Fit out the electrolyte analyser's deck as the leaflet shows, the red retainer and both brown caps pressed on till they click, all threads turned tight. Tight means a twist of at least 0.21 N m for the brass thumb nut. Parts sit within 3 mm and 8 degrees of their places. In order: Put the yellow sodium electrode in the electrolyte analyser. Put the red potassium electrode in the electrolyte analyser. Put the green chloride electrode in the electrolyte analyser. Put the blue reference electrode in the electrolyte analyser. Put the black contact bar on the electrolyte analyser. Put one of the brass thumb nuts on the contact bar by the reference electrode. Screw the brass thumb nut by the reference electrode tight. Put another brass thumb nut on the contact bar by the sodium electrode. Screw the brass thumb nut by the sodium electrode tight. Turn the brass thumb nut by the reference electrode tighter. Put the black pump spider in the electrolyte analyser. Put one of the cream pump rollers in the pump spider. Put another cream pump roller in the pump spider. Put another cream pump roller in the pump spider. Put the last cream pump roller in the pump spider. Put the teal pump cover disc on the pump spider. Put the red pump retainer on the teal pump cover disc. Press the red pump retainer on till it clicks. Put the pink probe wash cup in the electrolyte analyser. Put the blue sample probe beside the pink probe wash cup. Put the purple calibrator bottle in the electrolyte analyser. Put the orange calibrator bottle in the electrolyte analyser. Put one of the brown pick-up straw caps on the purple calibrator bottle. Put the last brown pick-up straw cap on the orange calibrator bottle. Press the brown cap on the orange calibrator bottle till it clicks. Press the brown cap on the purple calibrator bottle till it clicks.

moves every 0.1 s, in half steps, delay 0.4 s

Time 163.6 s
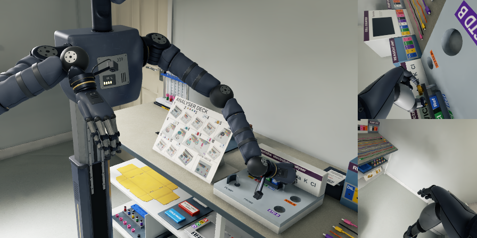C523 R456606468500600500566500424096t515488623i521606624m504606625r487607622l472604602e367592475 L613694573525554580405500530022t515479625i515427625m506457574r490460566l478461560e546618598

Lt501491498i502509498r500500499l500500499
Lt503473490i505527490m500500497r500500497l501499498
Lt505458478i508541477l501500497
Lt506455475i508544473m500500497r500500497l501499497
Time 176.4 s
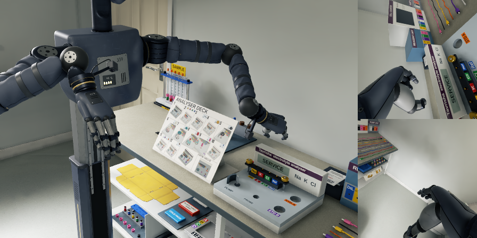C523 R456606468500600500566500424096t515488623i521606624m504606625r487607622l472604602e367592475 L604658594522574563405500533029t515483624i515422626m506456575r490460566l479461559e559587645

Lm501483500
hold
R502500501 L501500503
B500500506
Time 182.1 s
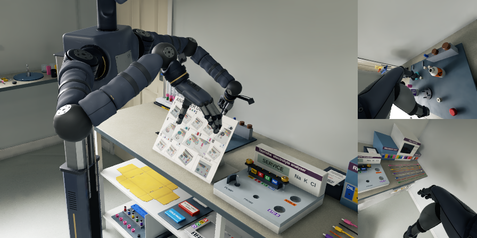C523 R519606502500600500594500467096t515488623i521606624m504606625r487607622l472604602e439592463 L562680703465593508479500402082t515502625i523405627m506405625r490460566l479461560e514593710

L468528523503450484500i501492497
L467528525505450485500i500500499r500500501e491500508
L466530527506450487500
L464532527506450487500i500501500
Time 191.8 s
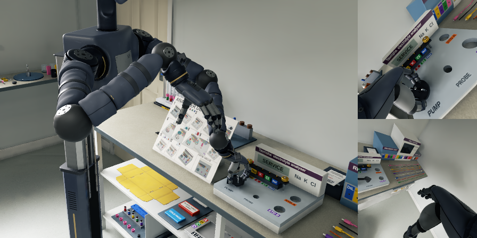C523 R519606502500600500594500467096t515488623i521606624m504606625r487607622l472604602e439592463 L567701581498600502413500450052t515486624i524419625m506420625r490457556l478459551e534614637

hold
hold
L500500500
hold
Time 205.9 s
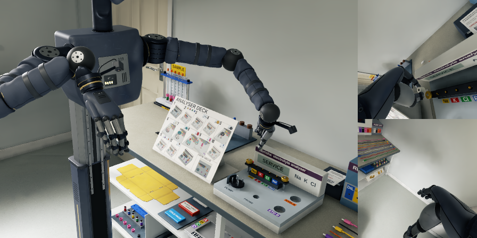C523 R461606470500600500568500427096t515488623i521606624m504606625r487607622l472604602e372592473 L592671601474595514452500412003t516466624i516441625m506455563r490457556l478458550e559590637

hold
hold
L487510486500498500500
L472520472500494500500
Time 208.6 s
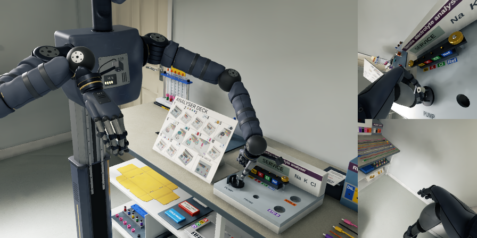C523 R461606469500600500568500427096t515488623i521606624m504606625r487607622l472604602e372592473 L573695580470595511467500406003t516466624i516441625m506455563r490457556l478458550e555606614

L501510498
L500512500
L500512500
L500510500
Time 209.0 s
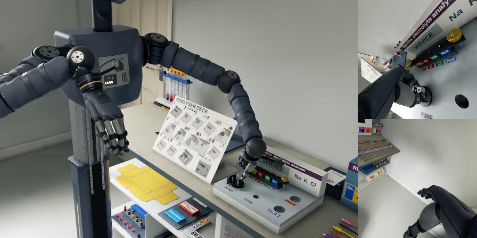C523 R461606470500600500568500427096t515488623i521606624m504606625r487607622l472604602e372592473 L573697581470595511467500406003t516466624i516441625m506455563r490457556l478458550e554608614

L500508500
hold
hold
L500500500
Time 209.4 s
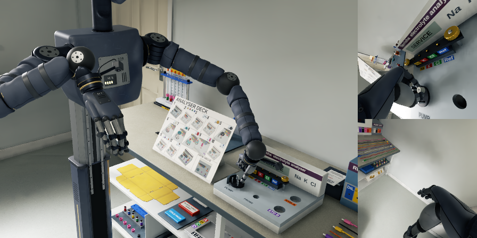C523 R461606469500600500568500427096t515488623i521606624m504606625r487607622l472604602e372592473 L573700580470595511467500406003t516466624i516441625m506455563r490457556l478458550e554609613

hold
Lt500490497i501510497
Lt500495499i500504499
L500498500t500501500i500499500
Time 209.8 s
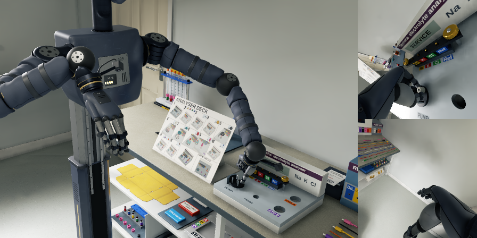C523 R461606469500600500568500427096t515488623i521606624m504606625r487607622l472604602e372592473 L573701580470595511467500406003t516466624i516441625m506455563r490457556l478458550e553610612

Lt500502500i500499500
L500496500t500503500i500498500
L499488502t500504500i500496500
L499478502t500509500i500491500m500500502r500501502l500501501
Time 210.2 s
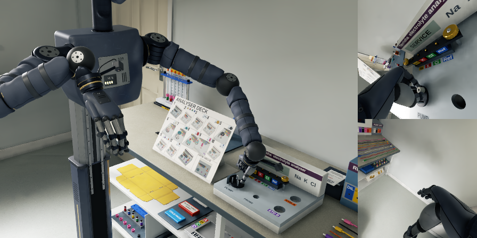C523 R461606470500600500568500427096t515488623i521606624m504606625r487607622l472604602e372592473 L573701580470595511467500406004t516466624i516440626m506455563r490457556l478458550e553610612

L503462511500498500500t500511500i500488500m500501506r500502506l501502505
L507446524t499509500i499491500r500501504l500502504
L517438554500494500500m500500506r500503504l501502505e523452564
L525438586500492500500m500500505r500502504l500501504
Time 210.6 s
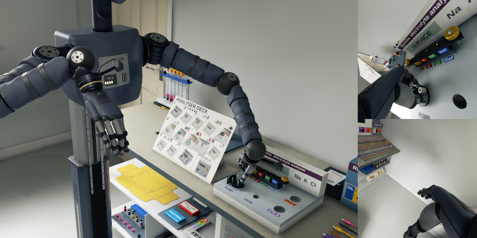C523 R461606469500600500568500427096t515488623i521606624m504606625r487607622l472604602e372592473 L573699580470595511467500406009t516470625i516437626m506455563r490457556l478458550e554609613

L532448610500488500500m500501505l501500504
L535462618500486500500l500500502
L536472623500484500500r500500502l500500502
L537474622500486500500l500500501
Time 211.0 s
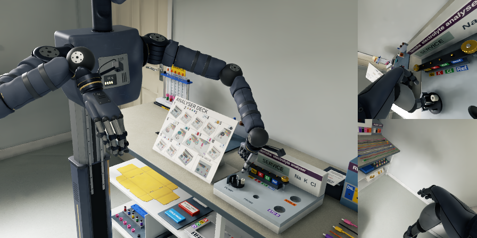C523 R461606469500600500568500427096t515488623i521606624m504606625r487607622l472604602e372592473 L575688588471595510470500405024t515480625i515426626m506456570r490460561l478461556e557602621

L533478613500486500500r500499501
L529480599501488498500r500499501
L521488579501492498500e487480545
L516498559500496500500
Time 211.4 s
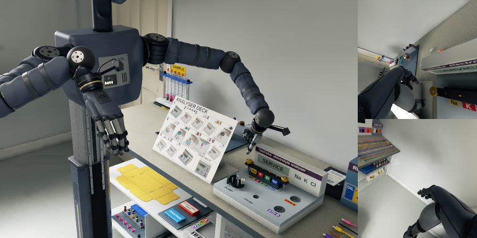C523 R461606470500600500568500427096t515488623i521606624m504606625r487607622l472604602e372592473 L583680614470595506480500402024t515481625i515426626m506457574r490461565l478461559e558594643

L510504532500498500500
L505502512
hold
hold
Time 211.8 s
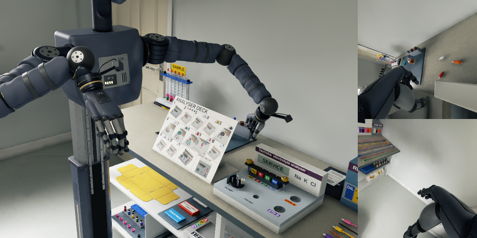C523 R461606470500600500568500427096t515488623i521606624m504606625r487607622l472604602e372592473 L588676633470595504487500401024t515481625i515426626m506457574r490460566l478461560e554590657

hold
hold
B498500500
B487500500
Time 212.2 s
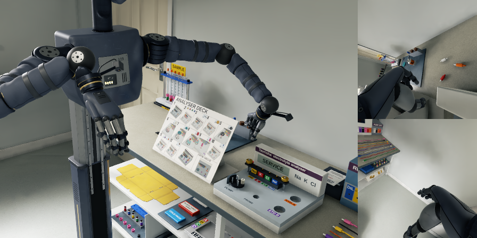C523 R461606470500600500568500427096t515488623i521606624m504606625r487607622l472604602e372592473 L590677636470595504488500401024t515481625i515426626m506457574r490460566l478461560e554589659

B473500500
B462500500
B462500500
B473500500
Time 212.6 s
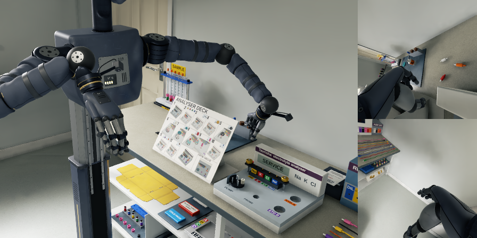C523 R461606470500600500568500427096t515488623i521606624m504606625r487607622l472604602e372592473 L589677636470595504488500401024t515481625i515426626m506457574r490460566l478461560e554589659

B489500503
B500500515
B502500534
R514506492 L508506498 B501500551
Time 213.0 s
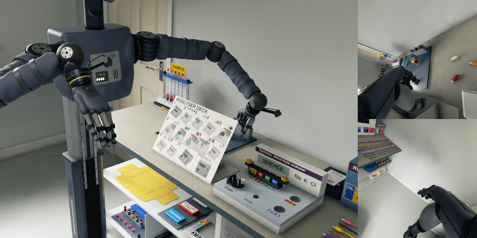C523 R449606482500600500568500427096t515488623i521606624m504606625r487607622l472604602e363592483 L578676648470595503488500401024t515481625i515426626m506457574r490460566l478461560e545589669

B500500559
B500500557
B500500547
B500500529
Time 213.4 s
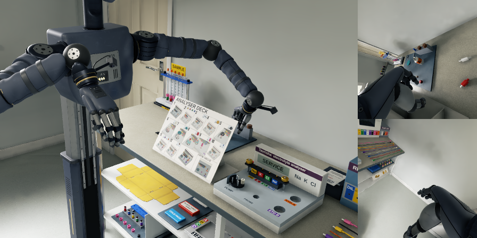C523 R459607482500600501572501431096t515488623i521606624m504606625r487607622l472604602e366592483 L577677656470595503494501400024t515481625i515426626m506457574r490460566l478461560e540589677

L504498485
R501504487 L502498486
hold
R493496505
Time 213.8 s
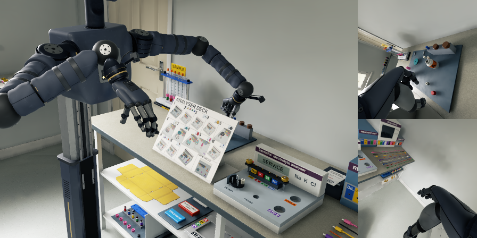C523 R477605494500600499582500443096t515488623i521606624m504606625r487607622l472604602e389592477 L567677685470595497510500400024t515481625i515426626m506457574r490460566l478461560e528589697

L499500507
hold
hold
hold
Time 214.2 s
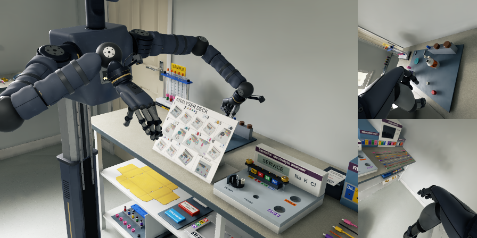C523 R478606492500600500583500444096t515488623i521606624m504606625r487607622l472604602e391592477 L567677683470595497510500401024t515481625i515426626m506457574r490460566l478461560e527589698

hold
hold
E499500
E486500
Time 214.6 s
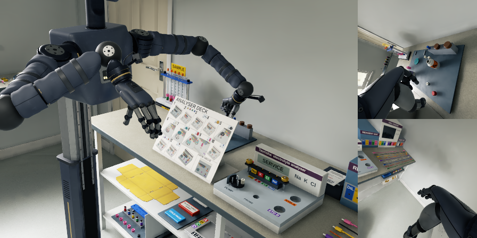C523 R478606493500600500583500443096t515488623i521606624m504606625r487607622l472604602e391592477 L567677684470595497510500401024t515481625i515426626m506457574r490460566l478461560e527589698

E459500
E428500
E409500
E411499
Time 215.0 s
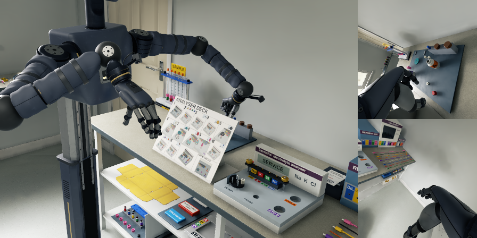C523 R478606493500600500583500444096t515488623i521606624m504606625r487607622l472604602e391592477 L567677684470595497510500401024t515481625i515426626m506457574r490460566l478461560e527589698

E435499
hold
hold
hold
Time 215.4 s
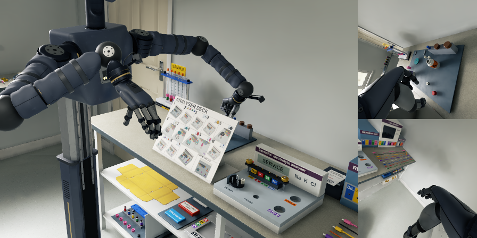C523 R478606493500600500583500444096t515488623i521606624m504606625r487607622l472604602e391592477 L567677684470595497510500401024t515481625i515426626m506457574r490460566l478461560e527589698

hold
hold
hold
L491512510
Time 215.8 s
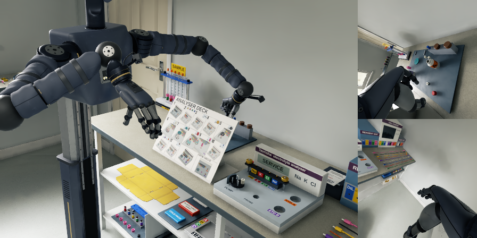C523 R478606493500600500583500444096t515488623i521606624m504606625r487607622l472604602e391592477 L567677684470595497510500401024t515481625i515426626m506457574r490460566l478461560e527589698

L481526520500498500500
L469542531500496500500
L461552540500494500500
L455562548500494500500
L452570552500494500500
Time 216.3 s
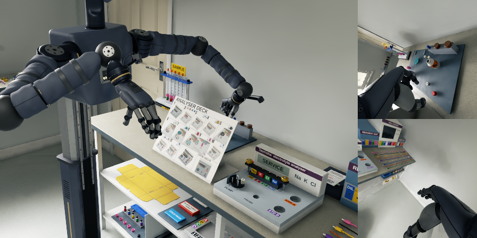C523 R478606493500600500583500444096t515488623i521606624m504606625r487607622l472604602e391592477 L566678685470595497510500401024t515481625i515426626m506457574r490460566l478461560e527589699

L452572550500494498500
L458570543500494498500
L469562533500496500500
L478550521
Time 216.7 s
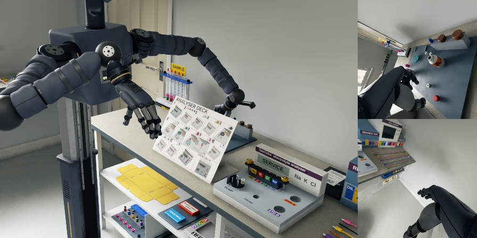C523 R478606493500600500583500444096t515488623i521606624m504606625r487607622l472604602e391592477 L557690694470595496514500401024t515481625i515426626m506457574r490460566l478461560e524592702

L487536511500498500500
L495522505
L500510502
hold
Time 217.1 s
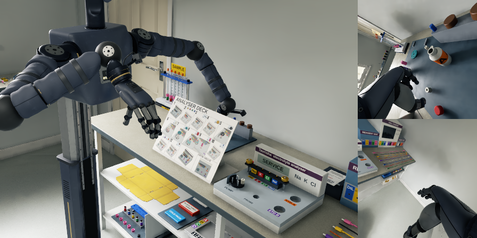C523 R478606493500600500583500444096t515488623i521606624m504606625r487607622l472604602e391592477 L549705702470595495518500402024t515481625i515426626m506457574r490460566l478461560e522596702

hold
hold
L500506500t500494500i500506500
L500514500498500500500
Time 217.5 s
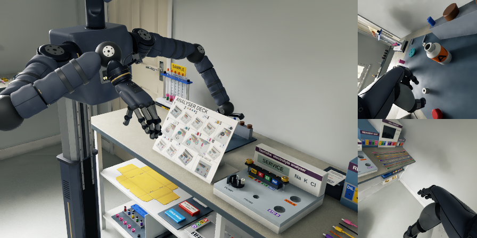C523 R478606493500600500583500444096t515488623i521606624m504606625r487607622l472604602e391592477 L548709703471595495519500402024t515481625i515426626m506457574r490460566l478461560e523599701

L500520500i500506500
L502520500t500495500i500506500e508510485
L500516498t500495500i500506500
L500510498t500495500i500507500
L500506500t500495500i501507500
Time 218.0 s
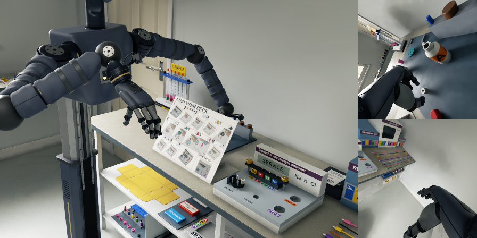C523 R478606493500600500583500444096t515488623i521606624m504606625r487607622l472604602e391592477 L548710703471595494519500402018t515477625i515430626m507457574r490460566l478461560e523600700

Lt500495500i501507500
Lt500495500i501507500
Lt500498499i500504499
Lt500494498i501507497m500500499r500500499l501500499
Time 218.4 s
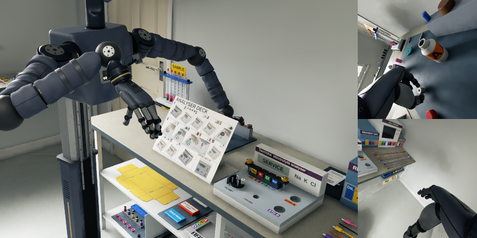C523 R478606493500600500583500444096t515488623i521606624m504606625r487607622l472604602e391592477 L548714703471595494519499402008t515470625i515438626m507457574r490460566l478461560e524602698

L498500500t501489496i502511495m500500497r500500497l501500497
Lt501487496i502511496
Lt501487496i502511496m500500497r500500497l501500497
L500498500m500500497r500500497l501500498
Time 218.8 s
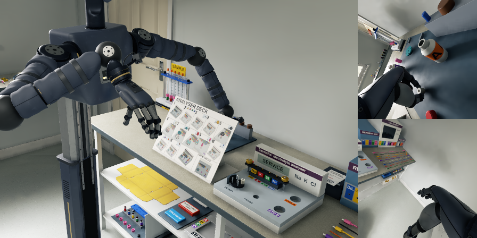C523 R478606493500600500583500444096t515488623i521606624m504606625r487607622l472604602e391592477 L548714703471595494519499402004t515469625i516442627m507457574r490460566l478461560e524602698

L500486500i502512496m500500497r500500497l500500498
L505474497500502498500m500500497r500500497l500500498
L520460486500506498500
L538452471500510500500m500500497r500499497l500499498
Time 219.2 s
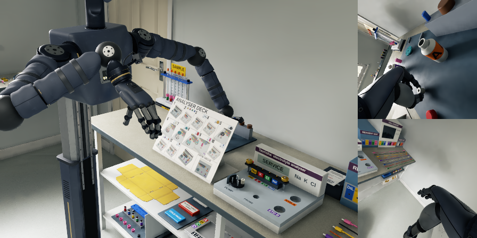C523 R478606493500600500583500444096t515488623i521606624m504606625r487607622l472604602e391592477 L548714703471595494519499402003t515467624i516443626m507457570r490460563l479461556e524602698

L560448449500516502500
L577450431500524502500t502489497m500500497l500499498
L585454416502530500500m500499498r499499498e534498449
L587456411502534499500e538498439
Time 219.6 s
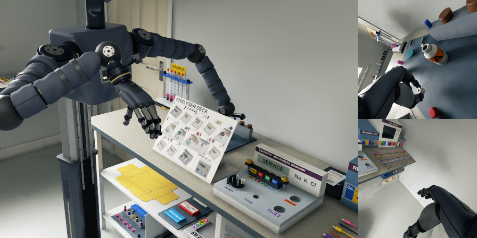C523 R478606493500600500583500444096t515488623i521606624m504606625r487607622l472604602e391592477 L550709702472596495517500401003t515467624i517443626m507456567r490460560l479461554e524599700

L579456407500538500500e536496439
L572456405500542500500t502488497m500499499r500498499l500499499
L565454399500546500500
L558452395500548500500
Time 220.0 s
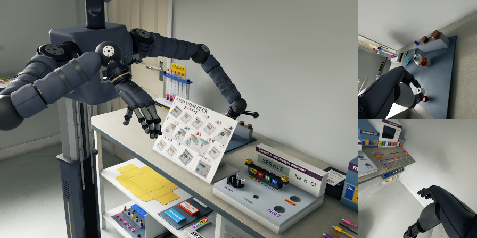C523 R478606493500600500583500444096t515488623i521606624m504606625r487607622l472604602e391592477 L567697686470595501497500400003t515467624i517443626m507456564r490459557l479459552e528597694

L546452392500550498500
L536452390500550498500
L526452391500550500500e518476453
L515452390500550500500
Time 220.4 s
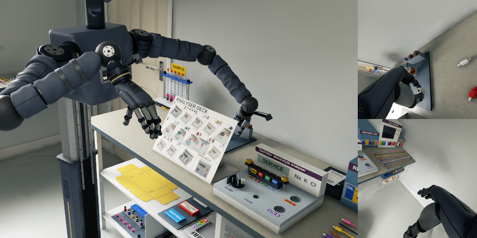C523 R478606493500600500583500444096t515488623i521606624m504606625r487607622l472604602e391592477 L583687666472595510466500406004t515467624i517443626m507455563r490457556l478458551e535596681

L504454387500552500500
L494460385500552498500
L484486383500550498500e508492451
L474514382500548500500e507502438
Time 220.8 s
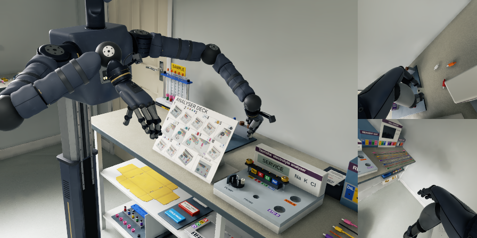C523 R478606493500600500583500444096t515488623i521606624m504606625r487607622l472604602e391592477 L590678646477595519438500422004t515467624i517443626m507455563r490457556l478458551e539593671

L464532382500546500500
L458534382500544500500
L448534388500540500500
L441534392498536500500e492520432
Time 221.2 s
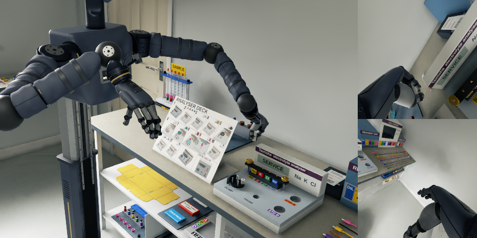C523 R478606493500600500583500444096t515488623i521606624m504606625r487607622l472604602e391592477 L588672618487595527411501454004t515467624i517443626m507455563r490457556l478458551e541589661

L439538400498530500500e488524427
L442542411500524500500e483528430
L455548435500518500500
L471550460498512500500
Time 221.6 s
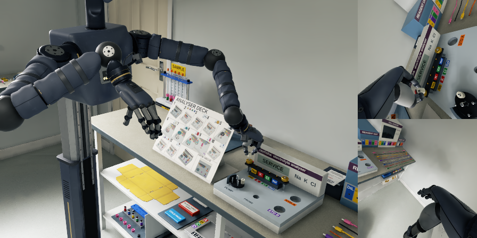C523 R478606493500600500583500444096t515488623i521606624m504606625r487607622l472604602e391592477 L579679594496595531401501484004t515467624i517443626m507455563r490457556l478458551e541594647

L486540482
L495526495
L500512500500500500500
hold
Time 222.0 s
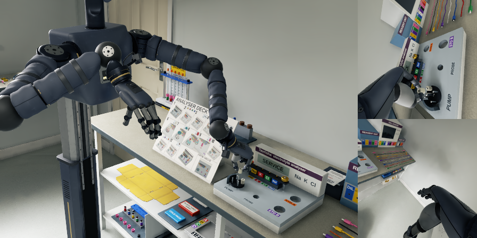C523 R478606492500600500583500444096t515488623i521606624m504606625r487607622l472604602e391592477 L568688577501595531400501501004t515467624i517443626m507455563r490457556l478458551e538599633

hold
hold
hold
hold
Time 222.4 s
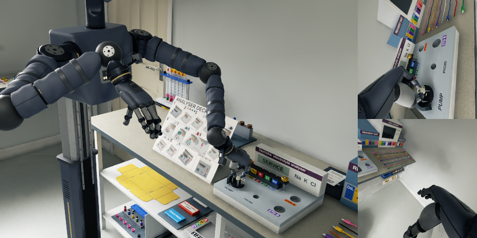C523 R478606493500600500583500444096t515488623i521606624m504606625r487607622l472604602e391592477 L567693575502595530400501502004t515467624i517443626m507455563r490457556l478458551e536604630

L502498500
hold
hold
hold
L500500502
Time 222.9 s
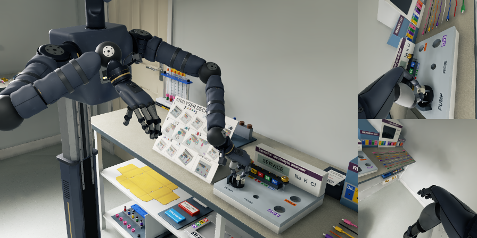C523 R478606493500600500583500444096t515488623i521606624m504606625r487607622l472604602e391592477 L567693575502595530400501502004t515467624i517443626m507455563r490457556l478458551e536604630

L499502504501500496500
L499506504
L498510501
L500510500
L500512500t503488496
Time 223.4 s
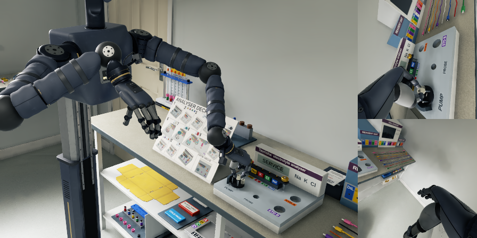C523 R478606493500600500583500444096t515488623i521606624m504606625r487607622l472604602e391592477 L567693575502595530400501502004t515467624i517443626m507455563r490457556l478458551e536603630

L500512500
L498512500
L498510500
L500510500
